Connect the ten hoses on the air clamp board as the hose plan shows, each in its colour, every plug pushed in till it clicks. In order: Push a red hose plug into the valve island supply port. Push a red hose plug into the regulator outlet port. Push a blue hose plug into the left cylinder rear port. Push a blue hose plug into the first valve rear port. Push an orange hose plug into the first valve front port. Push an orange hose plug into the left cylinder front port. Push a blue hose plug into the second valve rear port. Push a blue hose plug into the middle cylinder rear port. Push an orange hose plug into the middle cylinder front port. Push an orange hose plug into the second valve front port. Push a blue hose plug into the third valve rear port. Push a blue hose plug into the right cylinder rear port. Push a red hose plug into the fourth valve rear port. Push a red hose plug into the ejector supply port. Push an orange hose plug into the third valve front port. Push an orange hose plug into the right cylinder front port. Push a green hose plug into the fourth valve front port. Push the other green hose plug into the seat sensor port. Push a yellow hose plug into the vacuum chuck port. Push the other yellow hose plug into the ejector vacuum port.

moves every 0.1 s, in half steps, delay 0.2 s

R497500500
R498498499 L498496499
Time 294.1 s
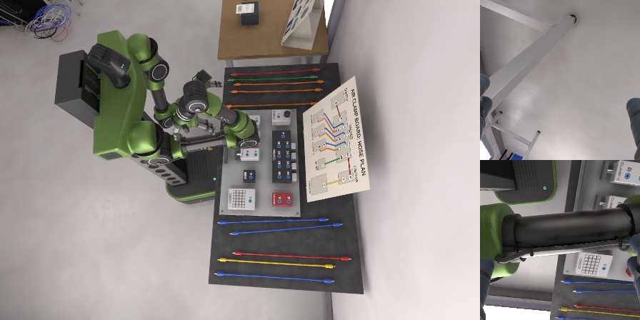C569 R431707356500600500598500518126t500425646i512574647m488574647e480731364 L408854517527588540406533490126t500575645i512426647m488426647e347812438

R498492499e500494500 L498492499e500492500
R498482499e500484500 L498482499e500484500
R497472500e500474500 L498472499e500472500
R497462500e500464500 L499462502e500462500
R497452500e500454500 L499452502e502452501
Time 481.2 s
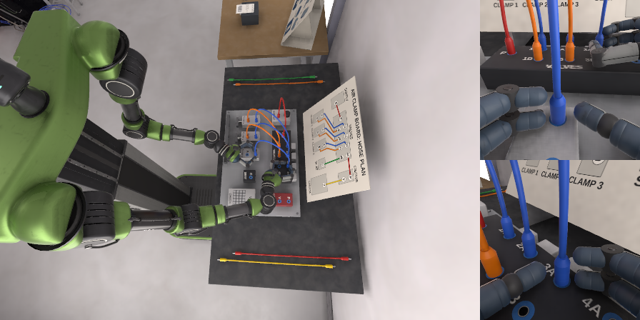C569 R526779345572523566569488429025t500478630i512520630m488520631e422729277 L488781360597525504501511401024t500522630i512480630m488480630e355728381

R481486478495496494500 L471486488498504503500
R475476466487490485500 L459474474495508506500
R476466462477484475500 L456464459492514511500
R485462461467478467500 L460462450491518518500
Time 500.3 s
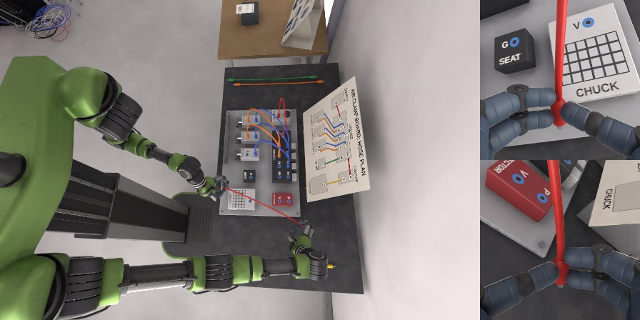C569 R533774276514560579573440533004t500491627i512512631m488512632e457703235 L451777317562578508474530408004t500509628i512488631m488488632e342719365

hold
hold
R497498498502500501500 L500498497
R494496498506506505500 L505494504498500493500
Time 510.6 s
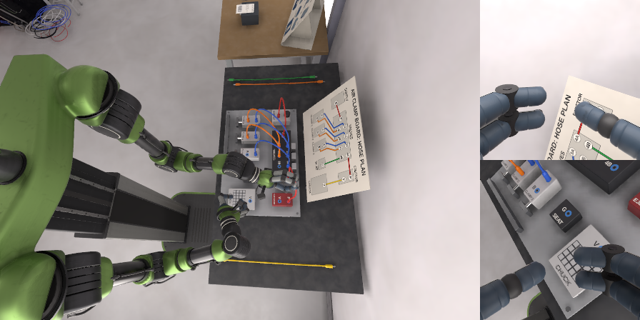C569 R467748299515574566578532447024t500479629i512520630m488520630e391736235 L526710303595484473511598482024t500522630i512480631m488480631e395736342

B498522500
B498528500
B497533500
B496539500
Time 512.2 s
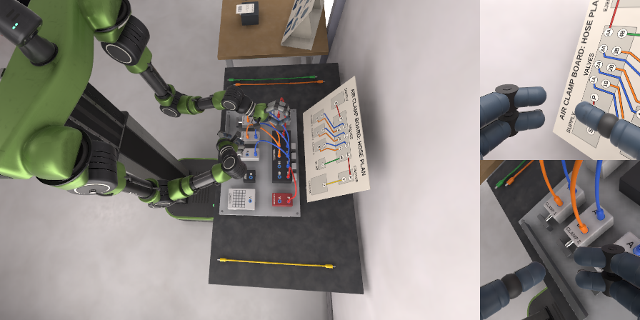C569 R464748380515573566578532447024t500479629i512520630m488520630e388736315 L523710383595484473511598482024t500522630i512480631m488480631e392736423

B493575500
B494575500
B494573500
B494571500
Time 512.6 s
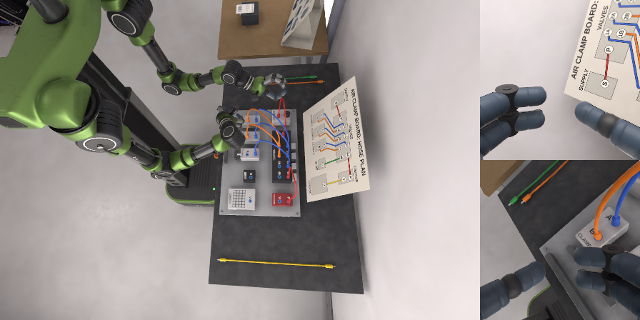C569 R463748411515574566578532447024t500479629i512520630m488520630e387736346 L522710415595484473511598482024t500522630i512480631m488480631e391736454

B494569500
B494566499
B494563499
B495559500
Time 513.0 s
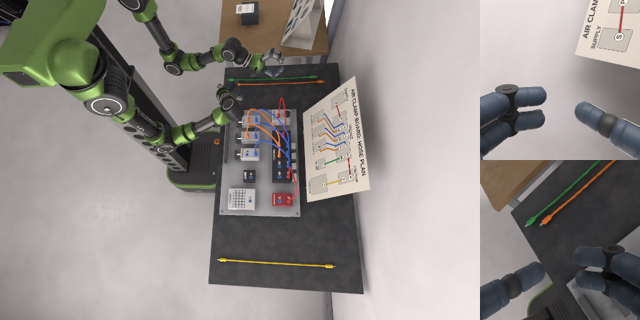C569 R462748437515574566578532447024t500479629i512520630m488520630e386736375 L522710440595484473511598481024t500522630i512480631m488480631e390736483

B495555500
B496550500
B496545500
B496539500
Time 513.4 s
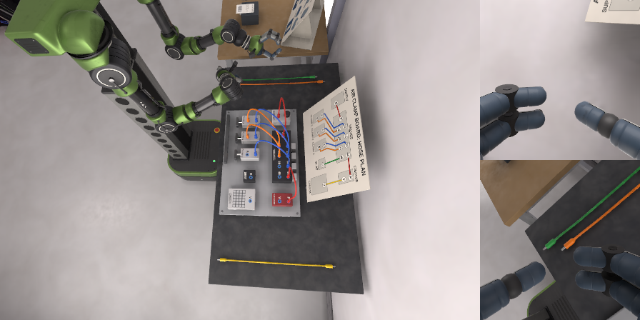C569 R461748463515574566578532447024t500479629i512520630m488520630e385736398 L521710466595484473511598481024t500522630i512480631m488480631e389736506

B497534500
B498528500
B498522500
B498516500
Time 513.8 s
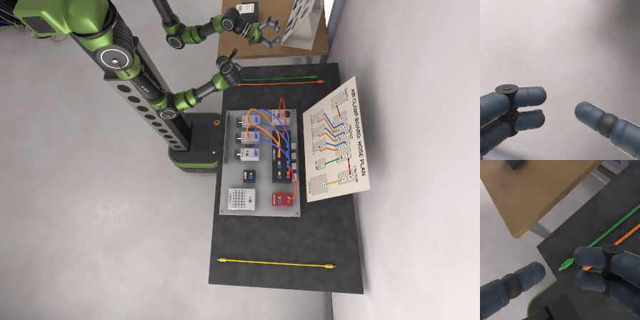C569 R461748477515574566578532447024t500479629i512520630m488520630e385736413 L520710480595484473511598481024t500522630i512480631m488480631e389736520

B499510500
hold
hold
hold
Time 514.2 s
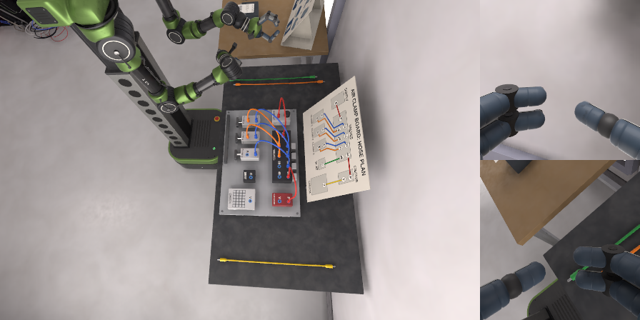C569 R461748483515574566578532447024t500479629i512520630m488520630e385736417 L520710486595484473511598481024t500522630i512480631m488480631e389736525

hold
hold
hold
R502502504496504502500 L512512501510504503500
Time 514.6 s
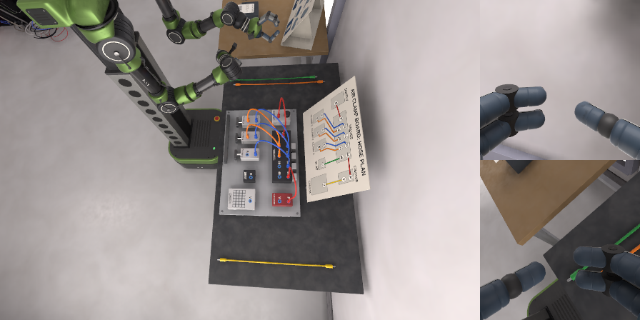C569 R461748482515573566578532447024t500479629i512520630m488520630e385736417 L520710485595484473511598482024t500522630i512480631m488480631e389736525

R506508505492508507500 L526526499521506506500
R514516505486512512500 L544546496536512510500
R516522505481516515500 L556562495545514514500
R519530505477520520500 L562578497555518517500
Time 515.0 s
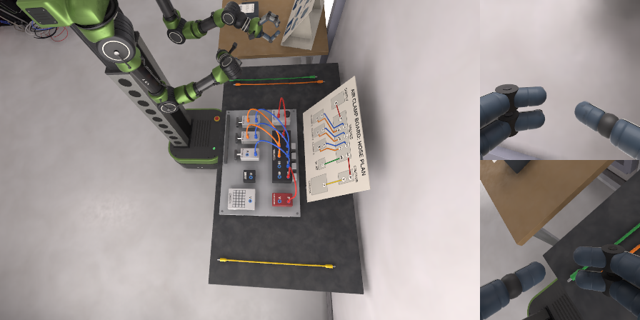C569 R461749483515575564577532444024t500479629i512520630m488520630e386736417 L522712485595487470509599487024t500522630i512480631m488480631e392736524

R519534505473522522500 L566588500560520521500
R516540502472524527500 L563596500563522520500
R514542501472524527500 L559598502563524523500
R512544497471526528500 L552602504563524523500
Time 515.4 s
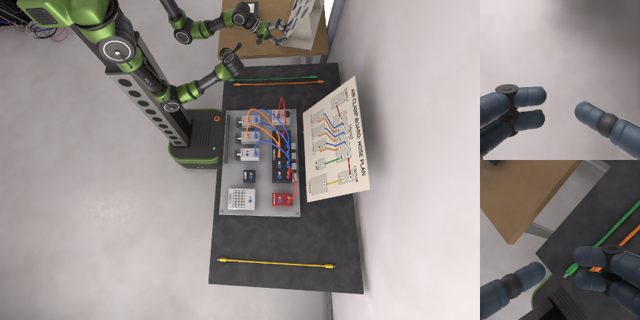C569 R464754483513584552567532433024t500479629i512520630m488520630e389735419 L533725484591506460501599516024t500522630i512480631m488480631e404734522

R509546494471526528500 L546602505563526523500
R508546493471526528500 L540602508562526525500
R504546491471524528500 L533598510562526525500
R503546490471524528500 L526596512561526526500
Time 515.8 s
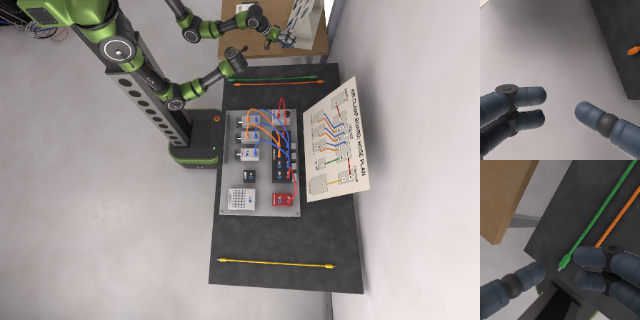C569 R467763482503594535549529418024t500479629i512520630m488520630e393735421 L542744485582535454494585553024t500522630i512480631m488480631e415731519

R501546488469524527500 L519594515561528526500
R498546489469524527500 L514592518559528528500
R498546489469526527500 L508588519559530528500
R497544488471526525500 L501582521558530527500
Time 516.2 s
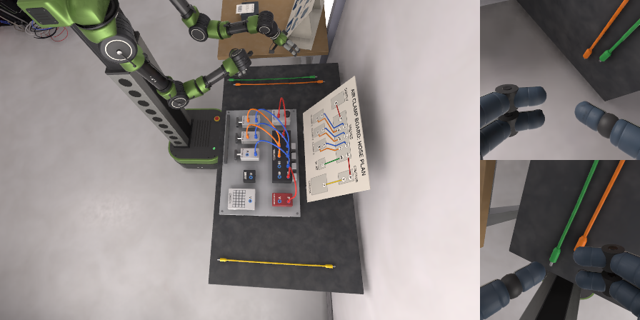C569 R467771480492598519534521408024t500479629i512520630m488520630e397734423 L546761487568560458493562578024t500522630i512480631m488480631e425726516

R494544488471526525500 L497578523557532528500
R493544487471524525500 L493574525557532528500
R490544487471524525500 L491570526557532528500
R490544487473520522500 L486562525551528526500
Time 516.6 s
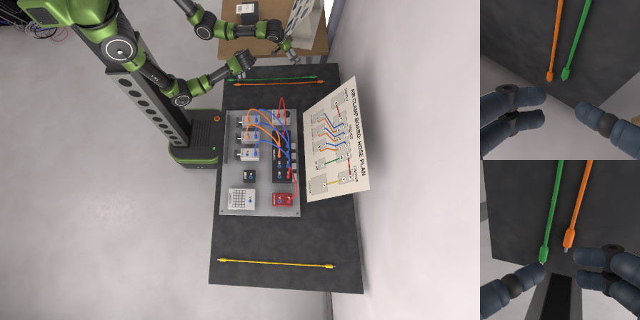C569 R466778478479598505518509402024t500479629i512520630m488520630e401733425 L546774491551581470501534594024t500522630i512480631m488480631e433721513

R491542488478518519500 L484554521543526523500
R492538491483514512500 L485544516532520517500
R490534493488510509500 L489536512523514510500
R492522497 L491524506514508505500
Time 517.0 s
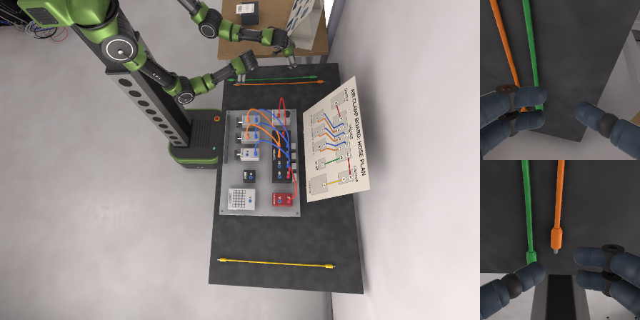C569 R465785476468595495507497400024t500479629i512520630m488520630e404732427 L544784495536592485513511599024t500522630i512480631m488480631e439717510

hold
hold
L497500500
hold
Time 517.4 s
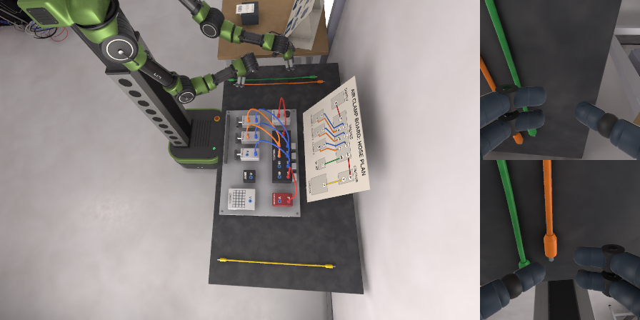C569 R464788475466594493505495400024t500479629i512520630m488520630e404732427 L543788496533594490516505599024t500522630i512480631m488480631e440716509

hold
R497504500
R498510503
R497520508
R496526509
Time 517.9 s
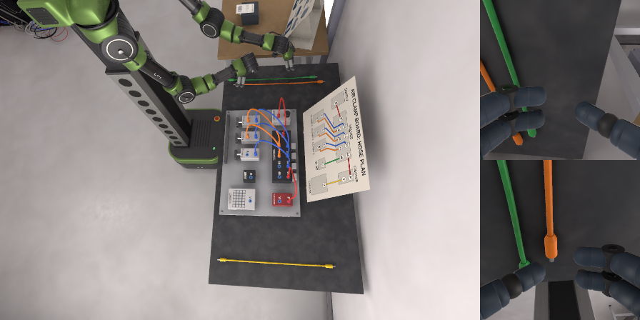C569 R464789475466594493505495400024t500479629i512520630m488520630e404732427 L543788496533594490516505599024t500522630i512480631m488480631e440716509

R496530509
R498530506
R498528503
R499524502
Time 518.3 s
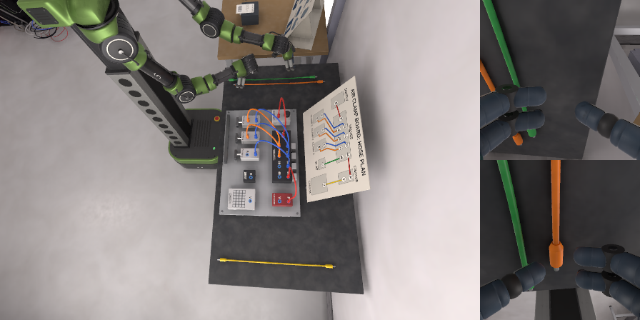C569 R464793477466594493505495400024t500479629i512520630m488520630e405731428 L543788496533594490516505599024t500522630i512480631m488480631e440716509

R497520500
hold
R497508500
hold
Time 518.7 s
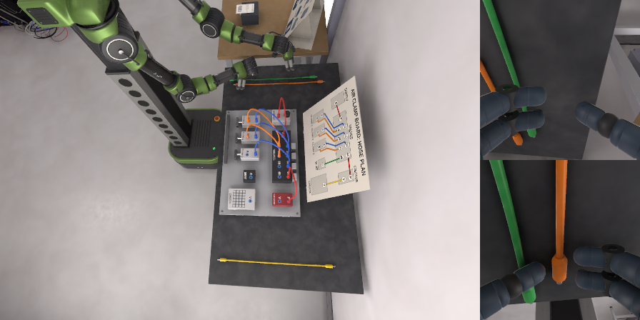C569 R464796477466594493505495400024t500479629i512520630m488520630e405731428 L543788496533594490516505599024t500522630i512480631m488480631e440716509

hold
Rt500504500i500496500m500496500
Rt500505500m500495500
Ri500496500
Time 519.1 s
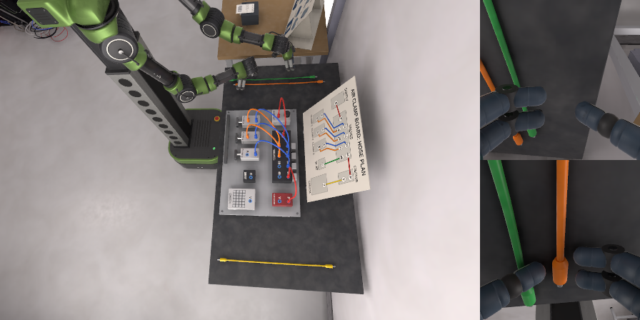C569 R464797477466594493505495400020t500481629i512518630m488519630e405731428 L543788496533594490516505599024t500522630i512480631m488480631e440716509

R498500499t500504500i500496501m500495500
Rt500504500i500496501m500495500
Rt500504500i500496501m500495500
Rt500504500i500496500m500495500
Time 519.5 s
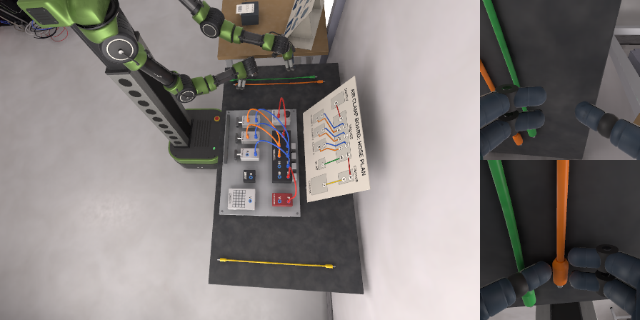C569 R464797477466594493505495400010t500486629i512513630m488513630e405731428 L543788496533594490516505599024t500522630i512480631m488480631e440716509

Rt500500501i500496500m500500501
Rt500499500i500496501m500501500
Rt500503498i500499499m500497498
Rt500509494i500496497m500493496
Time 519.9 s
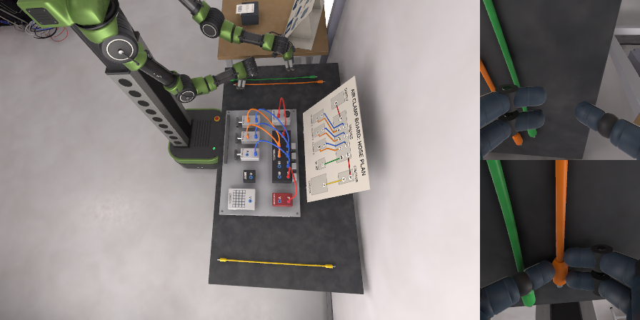C569 R464797477466594493505495400008t500486630i512510630m488512631e405731428 L543788496533594490516505599024t500522630i512480631m488480631e440716509

Rt500514491i500492495m500489494
Rm500489494
Rt500510494i500492496m500490494
Rm500489494
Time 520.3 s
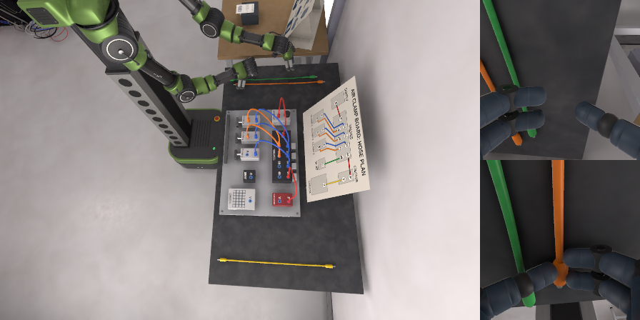C569 R464797477466594493505495400004t500490627i512511630m488512631e405731428 L543788496533594490516505599024t500522630i512480631m488480631e440716509

Rt500507497i500494497m500492495
hold
hold
R484486501t500508496i500493497m500491495
